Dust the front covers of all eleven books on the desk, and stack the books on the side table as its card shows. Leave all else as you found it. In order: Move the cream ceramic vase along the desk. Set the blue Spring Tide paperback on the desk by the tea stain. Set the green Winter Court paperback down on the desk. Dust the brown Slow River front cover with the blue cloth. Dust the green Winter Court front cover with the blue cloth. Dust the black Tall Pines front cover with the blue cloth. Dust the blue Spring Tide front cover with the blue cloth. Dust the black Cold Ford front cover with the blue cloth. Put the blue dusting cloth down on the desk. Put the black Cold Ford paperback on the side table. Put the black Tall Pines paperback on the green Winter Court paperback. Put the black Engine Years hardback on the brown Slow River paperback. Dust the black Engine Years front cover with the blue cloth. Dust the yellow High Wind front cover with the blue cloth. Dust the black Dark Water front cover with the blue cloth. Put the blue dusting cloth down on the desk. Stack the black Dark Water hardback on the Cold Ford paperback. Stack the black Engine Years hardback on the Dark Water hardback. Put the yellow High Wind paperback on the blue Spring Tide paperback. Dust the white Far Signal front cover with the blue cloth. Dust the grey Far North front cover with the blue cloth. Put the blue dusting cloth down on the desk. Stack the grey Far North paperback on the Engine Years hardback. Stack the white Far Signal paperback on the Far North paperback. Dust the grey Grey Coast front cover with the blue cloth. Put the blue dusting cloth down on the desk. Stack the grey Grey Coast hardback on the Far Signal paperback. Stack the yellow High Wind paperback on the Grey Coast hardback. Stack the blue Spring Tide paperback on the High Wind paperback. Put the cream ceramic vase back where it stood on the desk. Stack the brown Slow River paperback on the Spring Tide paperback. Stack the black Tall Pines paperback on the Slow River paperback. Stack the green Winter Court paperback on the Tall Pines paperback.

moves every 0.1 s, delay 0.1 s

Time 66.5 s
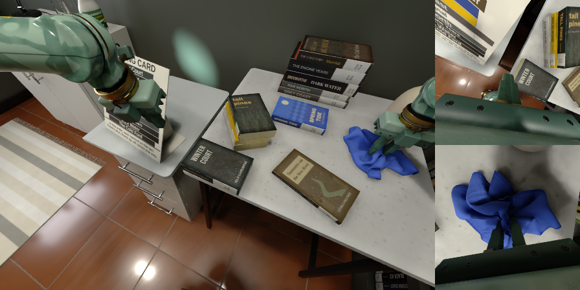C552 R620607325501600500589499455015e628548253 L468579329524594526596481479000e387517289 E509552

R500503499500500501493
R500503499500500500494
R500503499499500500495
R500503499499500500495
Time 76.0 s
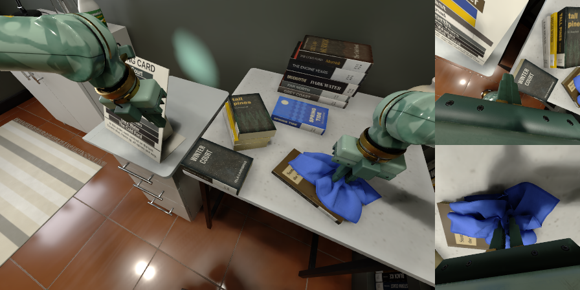C552 R576603307501600499590499456009e626543256 L468579329524594526596481479000e387517289 E509552

R459501543
R460501540
R462501517
R466501489
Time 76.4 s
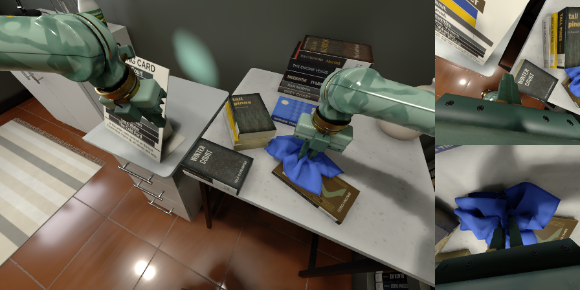C552 R562603321501600499590499456009e615544270 L468579329524594526596481479000e387517289 E509552

R468501473
R471501470
R480501480
R491501491
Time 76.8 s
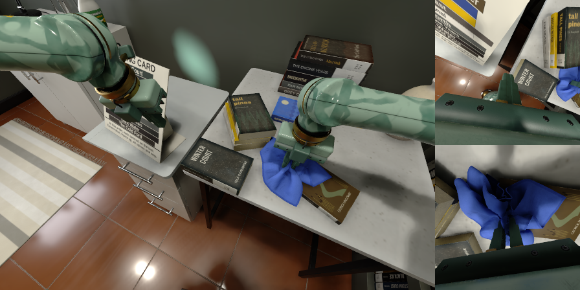C552 R549603312501600501590500456009e611543275 L468579329524594526596481479000e387517289 E509552

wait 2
R500501499
hold
R500494499
R500485499
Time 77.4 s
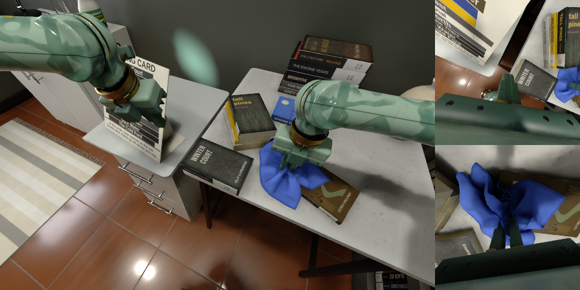C552 R548603311500600500590500456009e610542275 L468579329524594526596481479000e387517289 E509552

R497472499 L497499500
R492462500 L492499500
R478463501 L478499502
R462472502 L463500504
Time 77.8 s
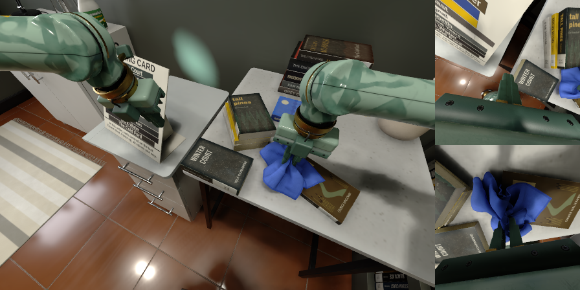C552 R547593311500600500590500456009e610536276 L467578329524594526596481479000e386517288 E509552

R451482503 L453500506
R449489503500501500500e457491523 L450500506
R457499502 L458499504
R468509501 L469500503
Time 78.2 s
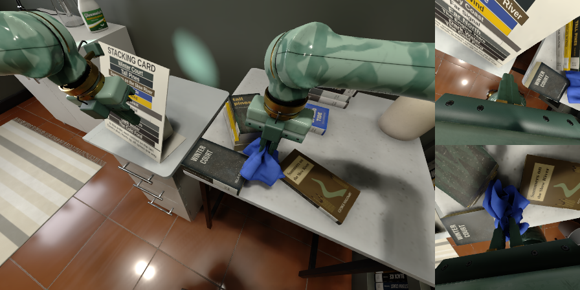C552 R528584313501600499589499455009e595528285 L449579332525594526596481479000e375524276 E509552

R482522501 L483500502
R493531501
R499530500 L499499500
R501522499
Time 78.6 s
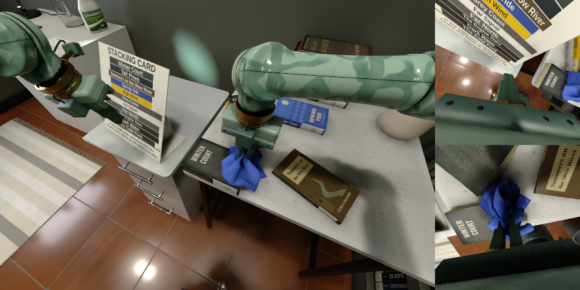C552 R519592313500600499589499455009e587533289 L440579333524594525596481478000e372527271 E509552

R500512499
hold
hold
hold
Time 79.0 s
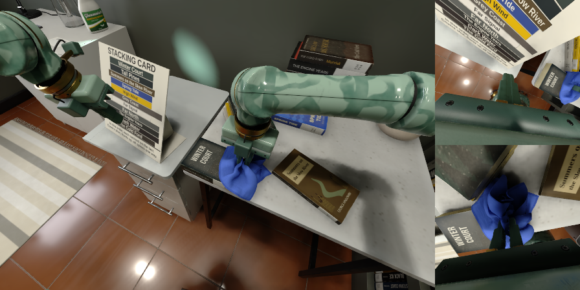C552 R519599313500600500589500455009e587538289 L440579333524594526596481479000e372527271 E509552

hold
R498501501
R483502509
R464503519
R453502524501499500500
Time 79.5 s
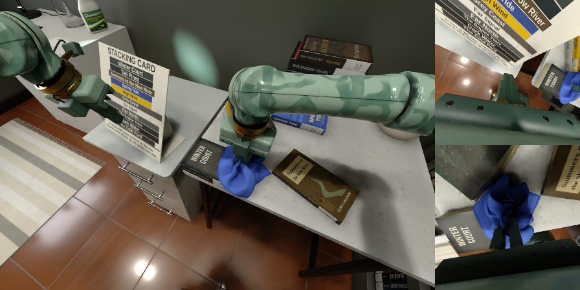C552 R516599315500600500589500455009e584538290 L440579333524594526596481479000e371527271 E509552

R451501524
R452501524
R454501521
R462501499
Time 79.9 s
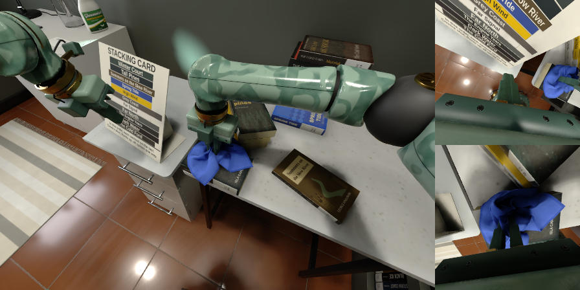C552 R497599325501600499590499456009e561539294 L440579333524594526596481479000e372527271 E509552

R475501475
R504501467 L501499499
R531501471
R546502475
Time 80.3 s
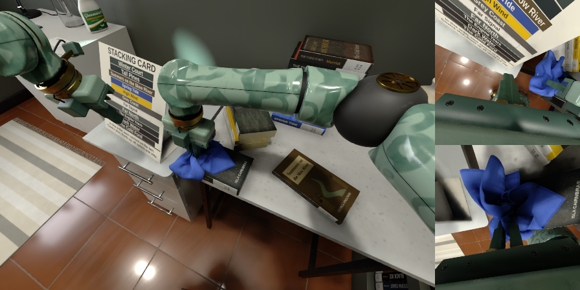C552 R488599320500600501590500456009e555538294 L440579333524594526596481479000e372527271 E509552

R550502475
R549501475
R547501477
R536502493
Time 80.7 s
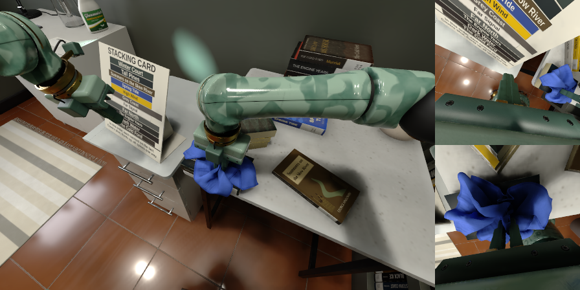C552 R506599310499600502590501456009e577536292 L440579333524594526596481479000e372527271 E509552

R524502513
R516502525
R512501527
R493501526
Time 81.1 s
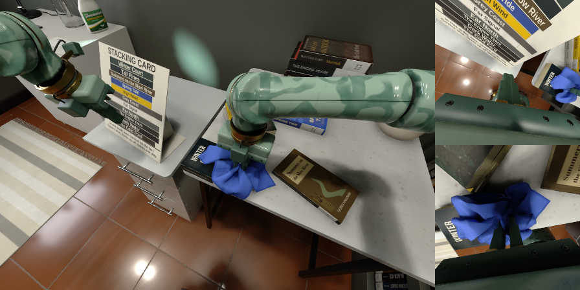C552 R518599312500600500590500456009e586536290 L440579333524594526596481479000e372527271 E509552

R470502525
R455502524
R452501523
R453501523
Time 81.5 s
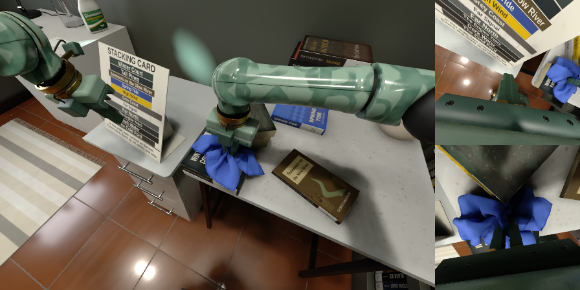C552 R508599323501600499590499456009e573537293 L440579333524594526596481479000e372527271 E509552

R454501521
R463501502
R475502480
R483502467
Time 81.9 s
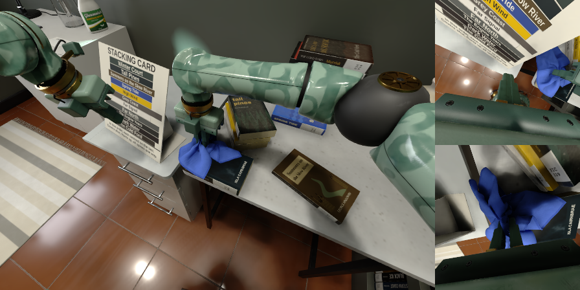C552 R490599329501600499590499456009e553538293 L440579333524594525596481479000e372527271 E509552

R487501465
R506502468
R531502472
R547501474
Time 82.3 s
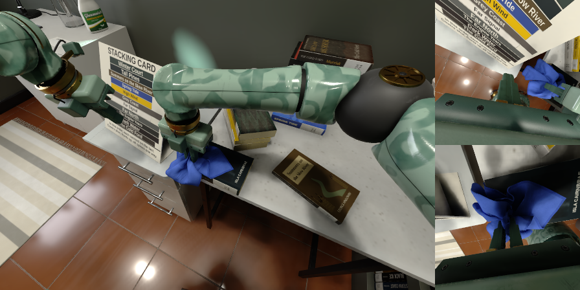C552 R486599317500600501590500456009e555536294 L440579333524594526596481479000e372527271 E509552

R550502475
R549502475
R548502478498501499500
R538502496
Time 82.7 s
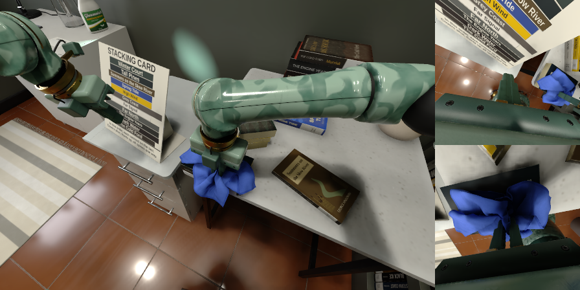C552 R505599306499600502590501456009e575533292 L440579333524594526596481479000e372527271 E509552

R526502518
R519502531
R517502534
R513502523
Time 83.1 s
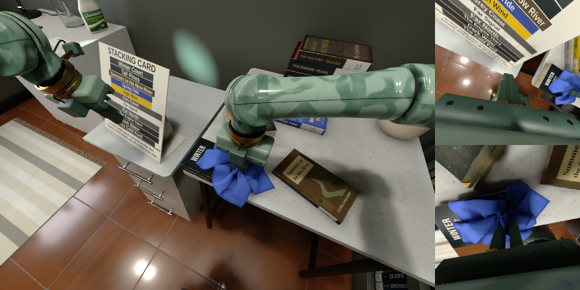C552 R517599311500600499589500455009e585533290 L440579333524594526596481479000e372527271 E509552

R507502509501500500500
hold
hold
hold
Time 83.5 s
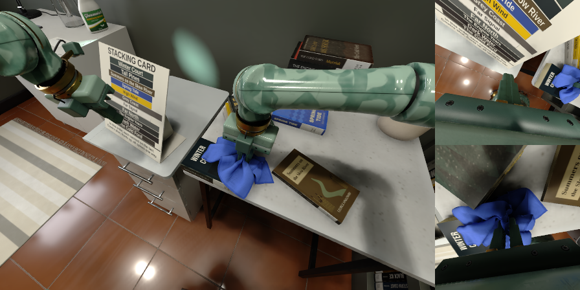C552 R520599317500600500589500455009e586534289 L440579333524594526596481479000e372527271 E509552

R501496500
R501489500
R501477500 L500498499
R503468500 L500495498
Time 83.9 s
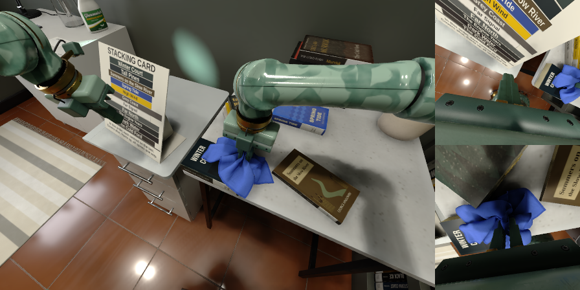C552 R520596317500600500589500455009e586532289 L440579333524594525596481479000e372527271 E509552

R508466501 L499484495
R514471502 L499472492
R518482503 L499464490
R518492503 L499463489500501500500
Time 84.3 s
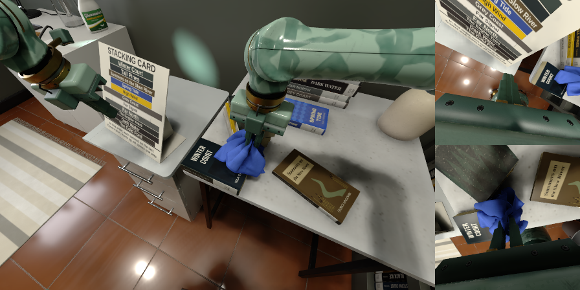C552 R524583317499600500590501455009e589524287 L440570331524594526596481479000e371526270 E509552

R515498503 L500471492
R509499502 L500482494
R504499501 L500491497
R501499500
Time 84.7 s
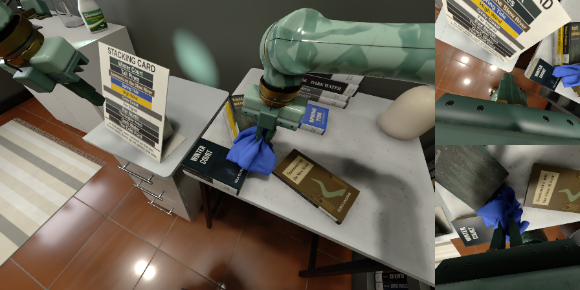C552 R529583319500600500590500456009e593523285 L440560328524594526596481478000e371523268 E509552

hold
hold
hold
R500499499 L500499499
R500494499e498489497 L500494499e500499500
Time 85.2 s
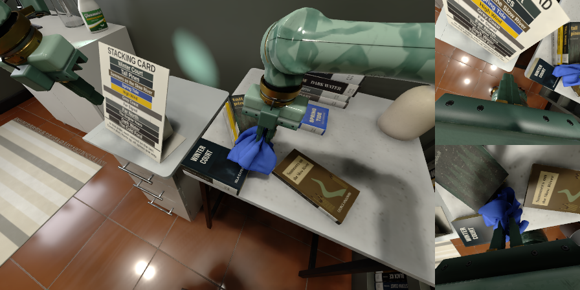C552 R530582319500600500590500455009e593523285 L440560328524594526596481478000e371523268 E509552

R500485499e495472493 L500485498e501497501
R500477498501500500500e492460490 L499477497e501493502
R501476498e493461489 L499476498e502492502
R501480500500500500500e493468491 L500480500e503492502
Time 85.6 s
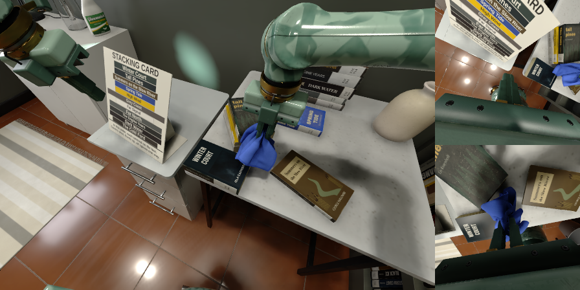C552 R530581321500600501590500455009e592519286 L440559330524594526596481478000e372527272 E509552

R501487501e493478494 L500488502e503496503
R500496501e495489498 Le502504503
L500500500
hold
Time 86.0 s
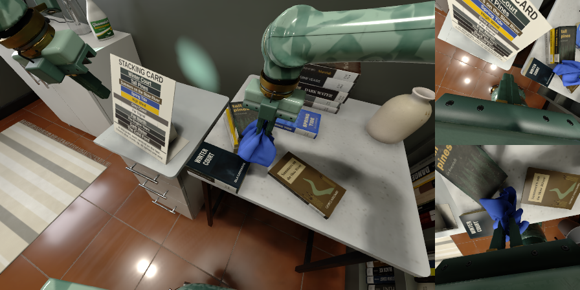C552 R531583325500600500590500456009e590514286 L441560334525594525596481478000e373531276 E509552

hold
R500498499500500500500
hold
L500500500 B501500500
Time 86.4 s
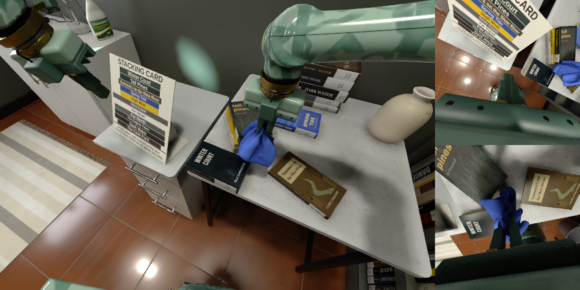C552 R531583325500600500590500456009e590514286 L441560334525593526596481478000e373532276 E509552

B503500500
B506501500
B509501500
B511502500
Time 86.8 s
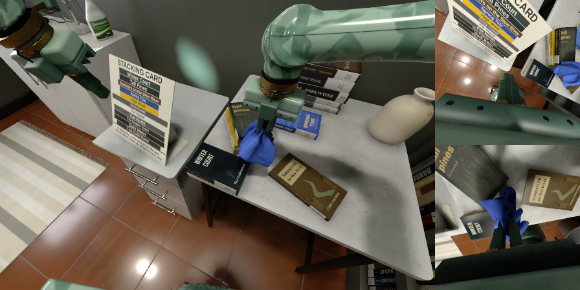C552 R530583325500600500590500456009e590514285 L440560334525593526596481478000e373532276 E509552

B512502500
B514502500
B516502500
B518503500
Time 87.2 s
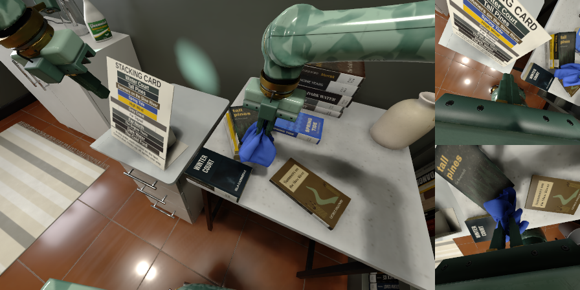C552 R530583325500600500590500456009e590514285 L441560334525593526596481478000e373532275 E509552

B520503500
B522503499
B523503499
B523503500
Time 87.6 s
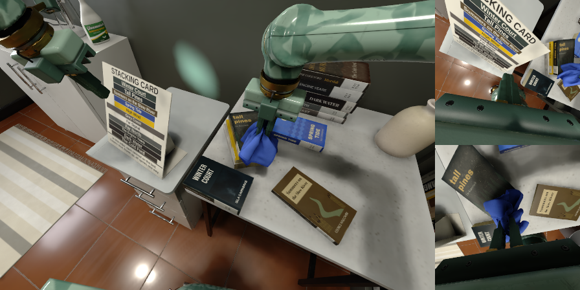C552 R531583325500600500590500456009e590514285 L441560334525593526596481478000e373532275 E509552

B524503500
B524503500
B524503500
B524503500
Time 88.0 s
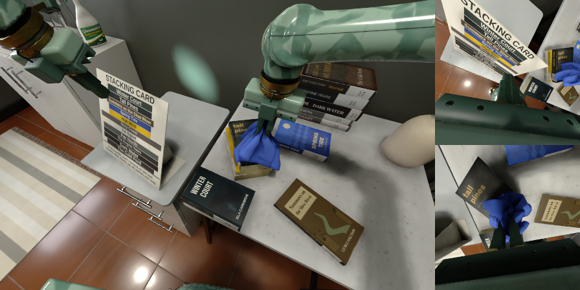C552 R530583325500600500590500456009e590514284 L440560334525594526596481478000e373532275 E509552

R500499499 B524504500
B524504500
B523503499
B522503499
